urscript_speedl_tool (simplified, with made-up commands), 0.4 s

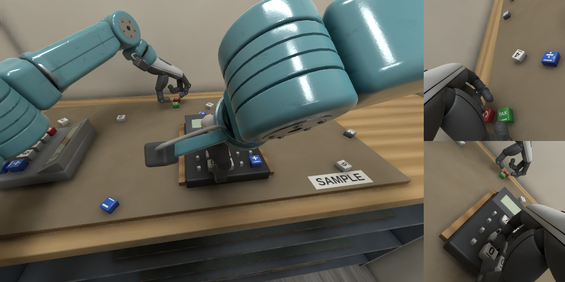R 7 235 210, -1 100 0, -20 -1 98, 11, tips 18 27 107, 18 62 107, 7 44 63. L -120 248 500, 0 100 0, -75 0 -67, 21, tips 17 -22 107, 17 -72 108, 6 -44 74. Base. Head 0 40. Camera 1142, 0 64 77, 100 0 0

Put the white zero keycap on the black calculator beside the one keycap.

right: speedl(in_tool([0.002, -0.038, -0.022, 0.20, 0.01, 0.00]), a=5)
right: rq_move(219)
right: set_thumb([0.000, 0.001, 0.000])
right: set_index([0.001, 0.005, 0.000])
right: set_middle([0.000, -0.003, 0.013])
left: speedl(in_tool([0.000, 0.000, 0.000, 0.00, 0.00, 0.00]), a=5)
left: rq_move(198)
left: set_thumb([0.000, 0.000, 0.000])
left: set_index([0.000, 0.000, 0.000])
left: set_middle([0.000, 0.000, 0.000])
set_base([0.000, 0.000, 0.000])
set_head([0.00, 0.00])
